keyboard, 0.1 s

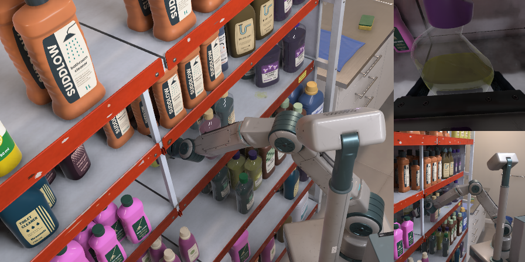R -309 1191 1120, -71 39 58, 63 0 78, 94. Camera 2370, -9 71 70, 99 12 0

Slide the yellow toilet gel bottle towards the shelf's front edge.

> d3 r3 s2 x10
